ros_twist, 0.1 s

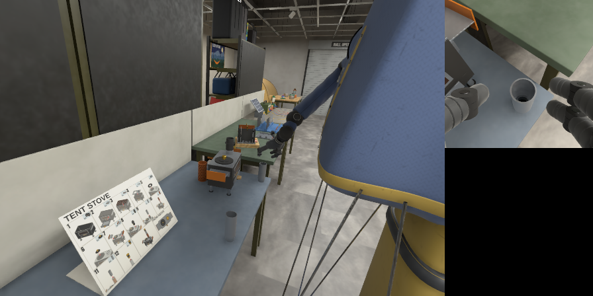R 467 -647 220, 46 -49 -74, -77 -64 -5, 71, tips 0 -47 176, 15 46 178, -15 46 178. Base. Camera 182 664 721, 39 -85 -34, -90 -43 5

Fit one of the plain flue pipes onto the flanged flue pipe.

twist: {linear: {x: -0.023, y: -0.034, z: -0.065}, angular: {x: -0.24, y: 0.04, z: 0.13}}
gripper: {position: 0.071}
thumb: {thumb_x: 0.000, thumb_y: 0.000, thumb_z: 0.000}
index: {index_x: 0.000, index_y: 0.000, index_z: 0.000}
middle: {middle_x: 0.000, middle_y: 0.000, middle_z: 0.000}
cmd_vel: {linear: {x: 0.000, y: 0.000}, angular: {z: 0.00}}
